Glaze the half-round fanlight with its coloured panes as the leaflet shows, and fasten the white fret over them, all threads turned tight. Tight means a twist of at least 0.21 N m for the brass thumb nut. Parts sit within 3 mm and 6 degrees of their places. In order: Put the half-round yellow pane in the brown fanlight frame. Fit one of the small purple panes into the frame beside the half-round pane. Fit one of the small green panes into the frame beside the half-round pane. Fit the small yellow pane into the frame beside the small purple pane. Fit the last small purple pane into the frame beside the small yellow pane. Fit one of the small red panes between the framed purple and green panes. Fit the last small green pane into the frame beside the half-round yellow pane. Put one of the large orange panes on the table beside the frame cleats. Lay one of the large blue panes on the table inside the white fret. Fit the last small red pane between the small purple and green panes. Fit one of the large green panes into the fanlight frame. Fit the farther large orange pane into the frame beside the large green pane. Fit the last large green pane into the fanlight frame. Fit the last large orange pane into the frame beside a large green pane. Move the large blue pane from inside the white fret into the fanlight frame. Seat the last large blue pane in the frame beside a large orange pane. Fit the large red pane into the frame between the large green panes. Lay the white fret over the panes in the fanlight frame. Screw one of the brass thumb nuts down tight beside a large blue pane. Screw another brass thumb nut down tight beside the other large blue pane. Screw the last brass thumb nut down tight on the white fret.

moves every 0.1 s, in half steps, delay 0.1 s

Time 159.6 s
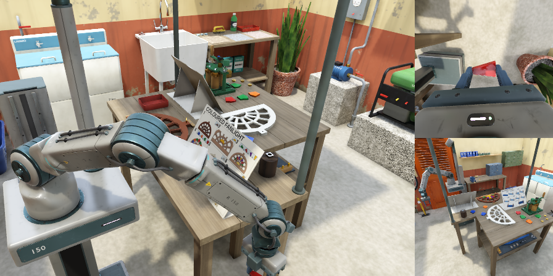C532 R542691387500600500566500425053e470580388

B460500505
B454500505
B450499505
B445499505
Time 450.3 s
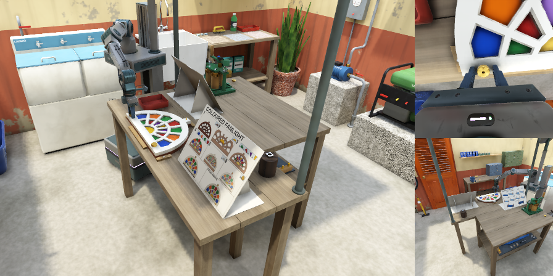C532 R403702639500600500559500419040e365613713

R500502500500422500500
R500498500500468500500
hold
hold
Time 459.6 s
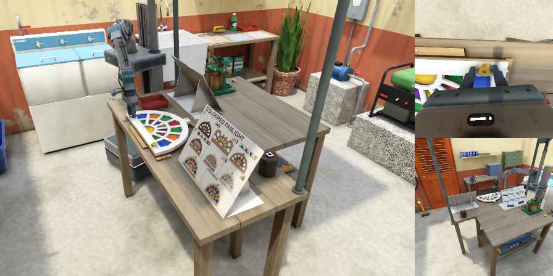C532 R402702639500600500423500564040e373607714

R498500501502374501500
R501498502502374501500
R501504502500372500500
R500504500500372500500
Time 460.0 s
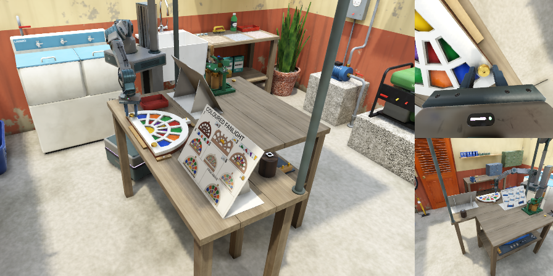C532 R403702639500600500402500481040e370609714

R498502501500374500500
R500500500501374502500
R501500502501374502500
R500500500502374501500e484516496
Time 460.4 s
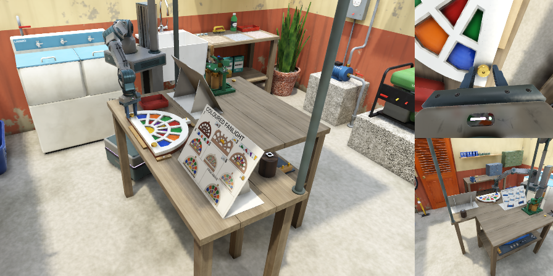C532 R403703639500600500454500411040e368610713

R498500501502374499500
R498500501502374499500
R500500500500374500500
R500500500500374500500
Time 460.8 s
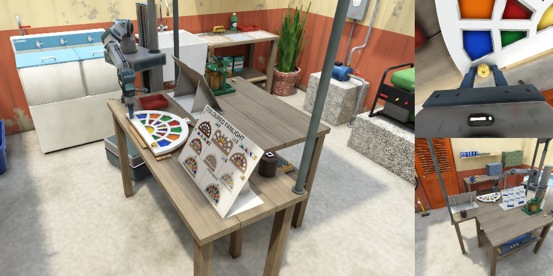C532 R403702639500600500539500408040e365613713

R498500501500374500500
R500500500500400500500
R501500502500446500500
hold
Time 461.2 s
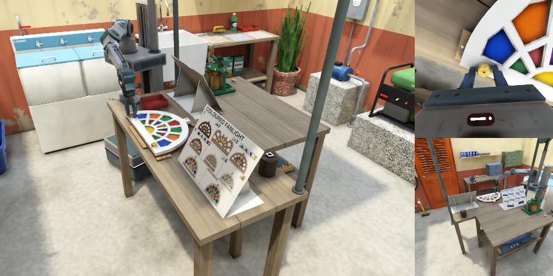C532 R403703639500600500592500461040e363614713

hold
hold
R499500498500550500474
R499498498500600500500e506498500
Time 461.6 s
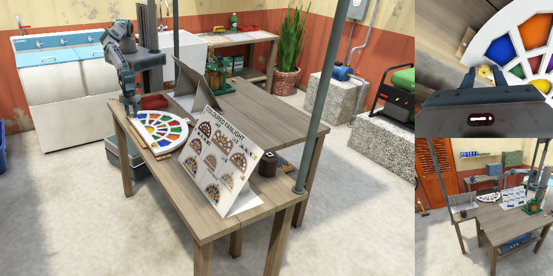C532 R403703640500600500592500462040e364614713

R502498499498624501500
R502498499498626501500
R502498499498626501500
R502496499500628500500
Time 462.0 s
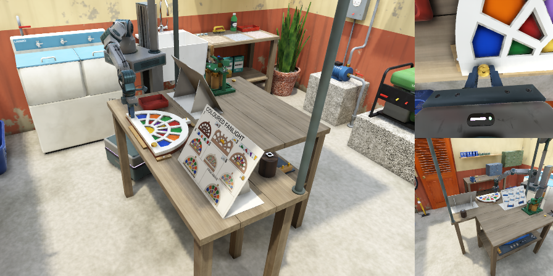C532 R402703639500600500531500405025e366612713

R502496499498628499500
R502496499498626499500e506490500
R501496498498626499500
R503496497498626499500
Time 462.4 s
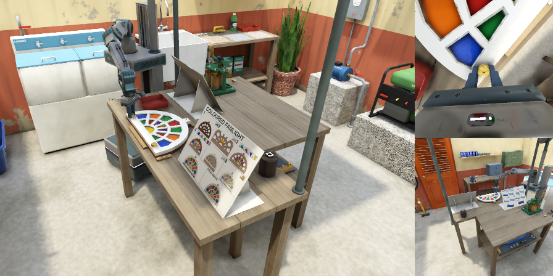C532 R402703640500600500455500410025e367611713

R503496497498628499500
R503496497498628499500
R503496497498626501500
R503496495498626501500
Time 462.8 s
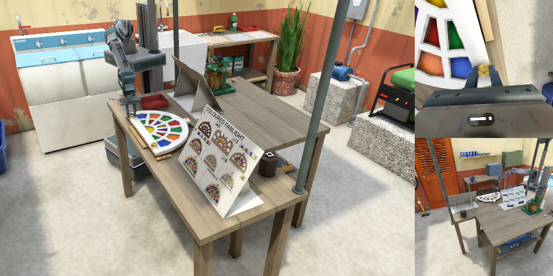C532 R402703640500600501401500490025e371609714

R503494495498626501500
R503494495498628501500e511490503
R503494497498626501500
R503494497498626499500
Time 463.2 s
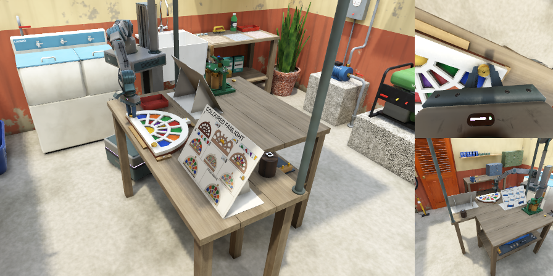C532 R402703640500600501429499571025e374608714

R504494499498626501500
R504494499498628501500
R504494499498628501500
R504494499498626501500
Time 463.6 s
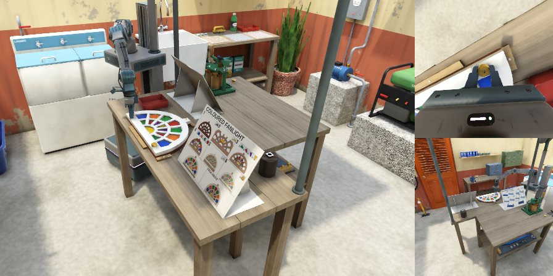C532 R402703639500600501510499599025e378607715

R504494499498626499500
R504494501498610499515
R504494501498528501500
R502494501498438501500
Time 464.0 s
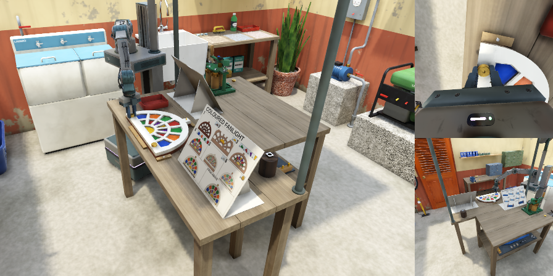C532 R402703639500600501575499566026e381606716

R498500501500386500500e477502494
R496500499500374500500
R496498499501372502500
R496498501501374502500
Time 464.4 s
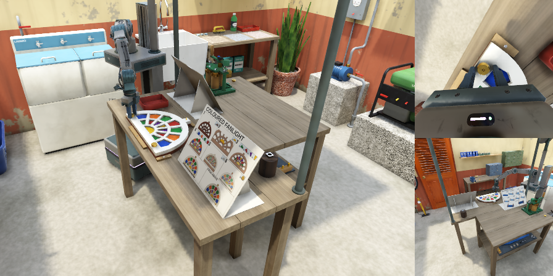C532 R403702639500600500524500597040e378606715

R498500501500374500500
R498500501500374500500
R498500501500374500500
R501500502502374501500e480512496
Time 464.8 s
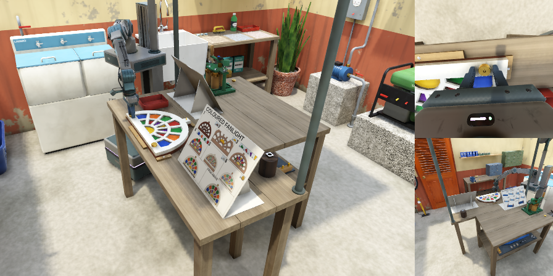C532 R402702639500600500431500572040e373606714

R498500501502374501500
R500502500501372502500
R500502500500372500500
R502502501500374500500
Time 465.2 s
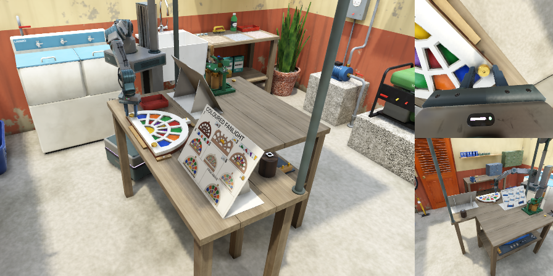C532 R402702639500600500400500491040e370609714

R500500500500374500500
R498500501501382502500
R499500502501424502500
R501500502500468500500
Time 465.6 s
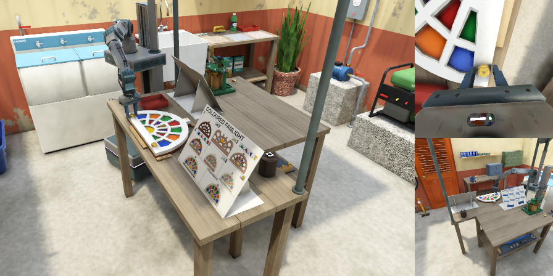C532 R402702639500600500440500420040e368610713

hold
hold
R500500500500550500474e501506498
R500500500500600500500
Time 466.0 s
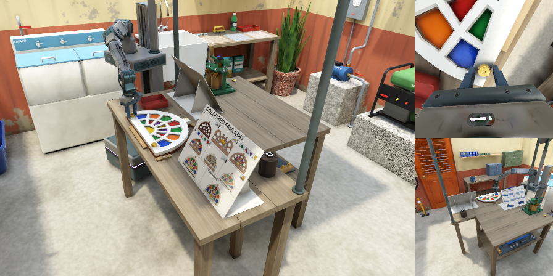C532 R403702639500600500444500417040e368610713

R500500500500626500500
R502498499500626500500
R502498499499626498500
R502498499498622499500
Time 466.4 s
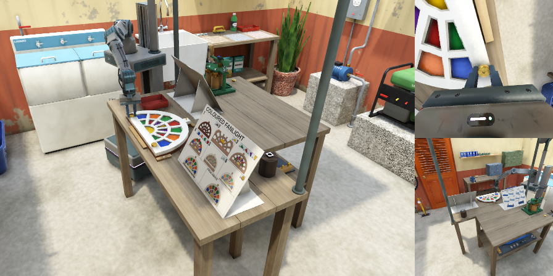C532 R402703639500600501401500489025e371609714

R500500500500460500500
hold
hold
hold
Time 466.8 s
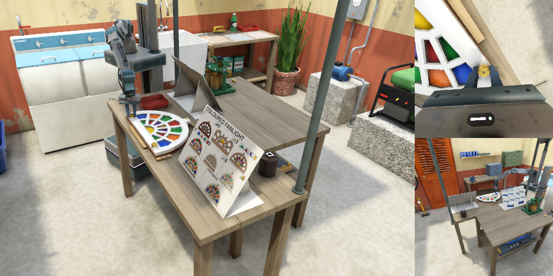C532 R402703639500600500401500485025e370609714

hold
R500498500500506500500
R500498500500512500500
R500498500500516500500
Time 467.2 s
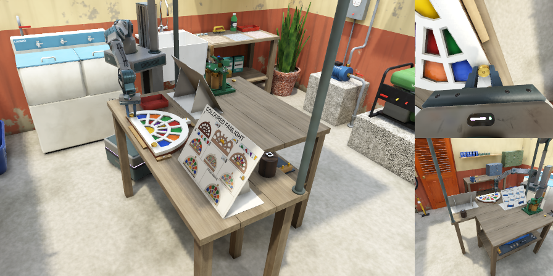C532 R402703639500600500401500484025e370609714

R501498502500518500500
hold
hold
hold
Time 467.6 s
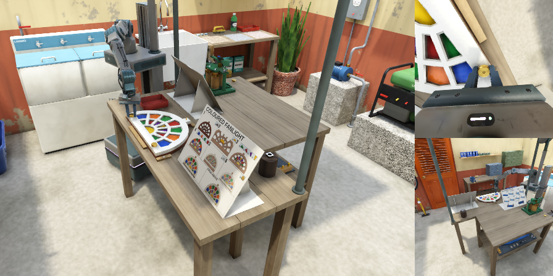C532 R402703639500600500400500493025e371609714

R501498502500502500515
hold
R500498500
hold
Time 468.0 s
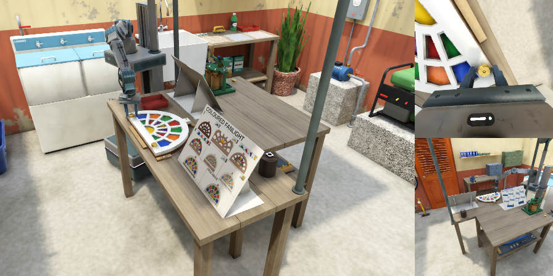C532 R403702639500600500400500494040e371609714

R499488502
R497466509
R490448530500498500500
R484444564500492500500
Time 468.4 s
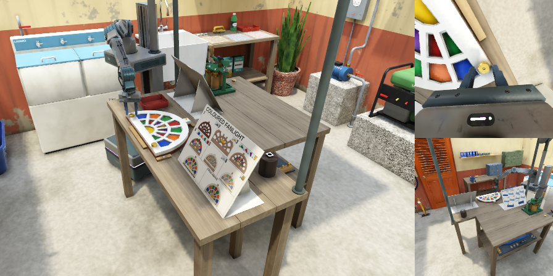C532 R402697642500600500400500493040e369601715

R475452596500486500510e443376532
R469464616500482500500e441380541
R467474625502480501500e450392547
R468478627502478501500
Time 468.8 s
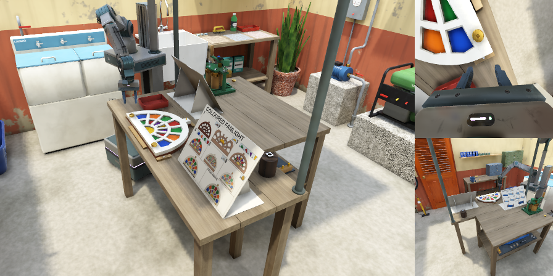C532 R396689663500600500402500482050e358577723

R469480629502476499500
R469482629500474500500
R468482627500474500500
R470480626502476501500
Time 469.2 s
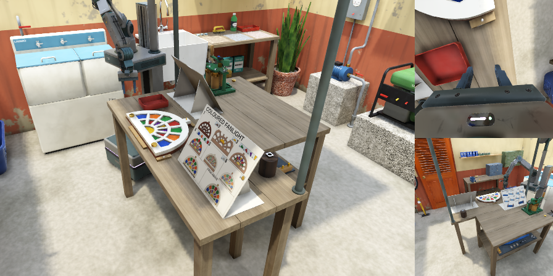C532 R390685689500600499406500465050e353559734

R471482622502480501500
R473484615502482499500
R475486602502486499500
R478486586502488499500e493462546
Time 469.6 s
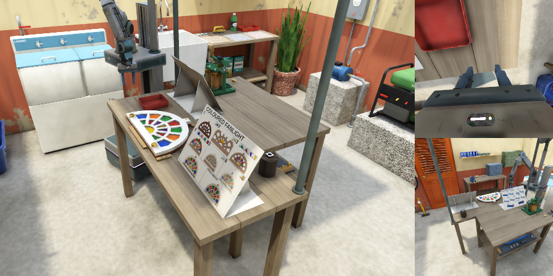C532 R384681713500600500411500454050e351547746

R485490561e495476533
R492496530e496490516
R498500507e499498502
R499500498501500502500e499502498
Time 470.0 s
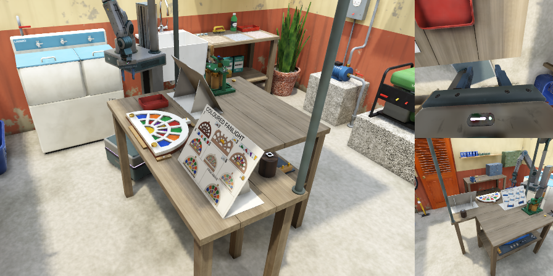C532 R382680721500600500413500451050e351544751

hold
R500500500
hold
B499500499
B494500498
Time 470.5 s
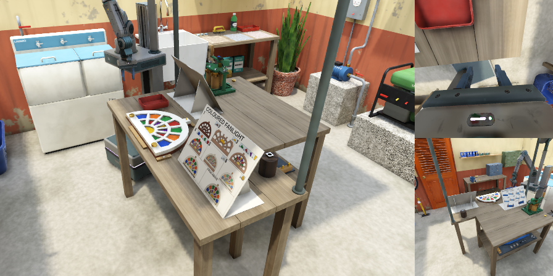C532 R382680721499600500413500451050e351544750

B487500497
B479500495
B473500492
B466500490
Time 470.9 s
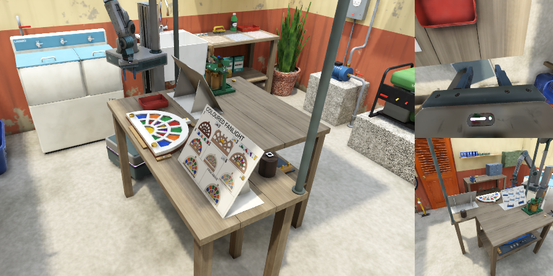C532 R385680724499600500412500452050e354544754

B460500488
B453501487
B448501485
B442501485
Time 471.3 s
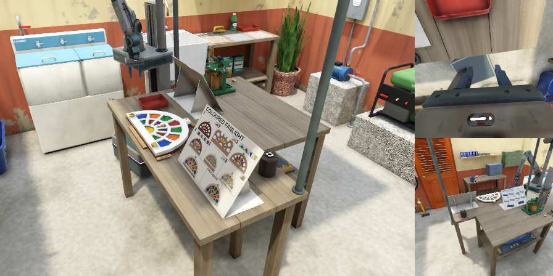C532 R394680737499600501411500455050e365544770

B438501485
B434501483
B430501482
B427501481
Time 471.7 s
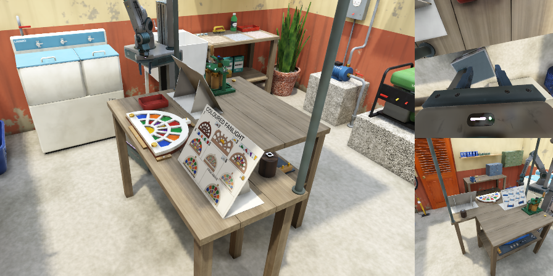C532 R408680754499600500409500459050e382544789

R501498502 B425501479
B424502479
B422502479
B422502479
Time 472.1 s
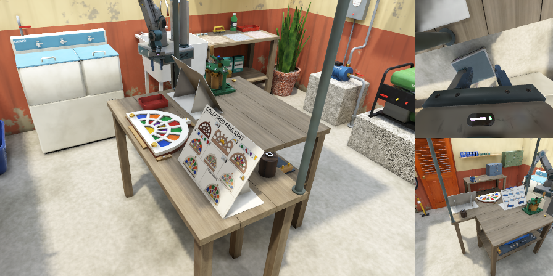C532 R425680774499600501406500465050e401544811

B422501481
B423501481
R499500498 B425501481
B428502479
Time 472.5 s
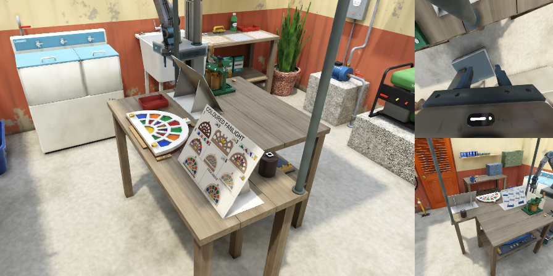C532 R446680793499600501405500470050e423544831

B431502480
B434501483
R500502500 B438501486
B443501486
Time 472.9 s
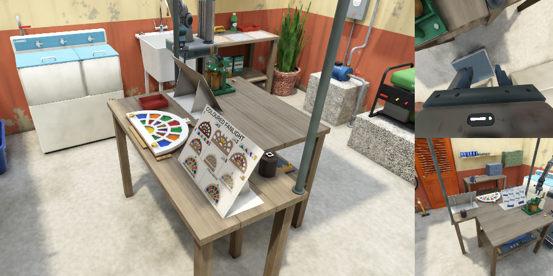C532 R461680807499600501403500475050e438544844

B448501485
B454501488
B460501490
R500500500 B466501492
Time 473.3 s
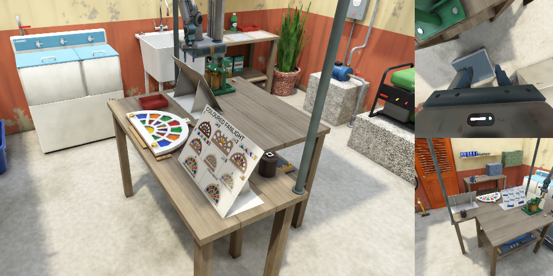C532 R476680819499600501402499479050e454544857

B473500495
B480500496
B487500497
hold
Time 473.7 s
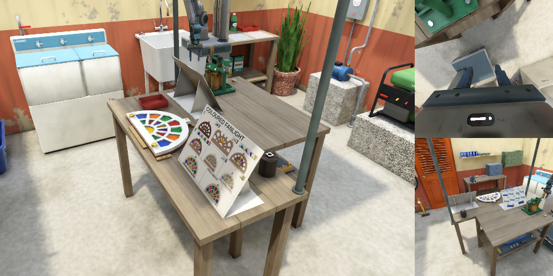C532 R485680826499600501402499480050e464544864

hold
hold
hold
hold
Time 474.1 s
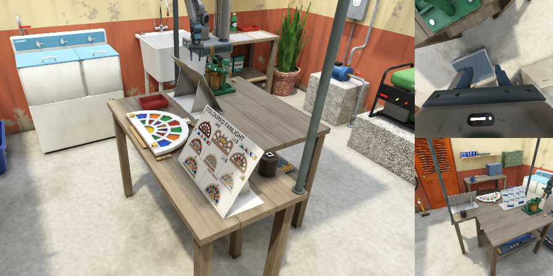C532 R485680826499600501402500481050e464544864

R520500504500496500500
R544502505500488500500
R569504508500478500500
R586504507500472500500
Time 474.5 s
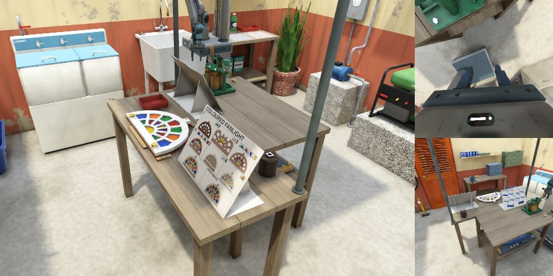C532 R490680827499600501403500476050e468544862

R599506507500464500500
R604504506500456500500
R604504499500452500500
R601504494500450500500
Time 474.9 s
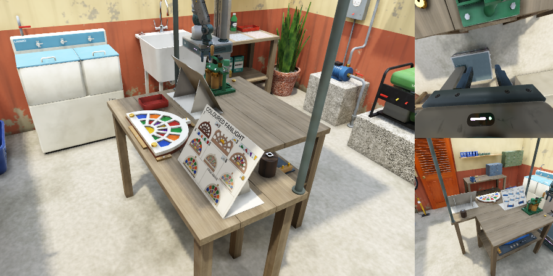C532 R510681828499600500413499451050e479546856

R598504486499450498500
R597504481499450498500
R593504469500450500500
R590504460500450500500
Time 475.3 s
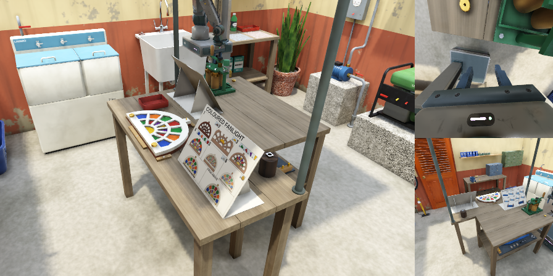C532 R530682825500600500436500423050e486552849

R586504446500452500500e518556449
R582510439500456500500e519562446
R575526437500460500500e530570447
R566546442500466500500
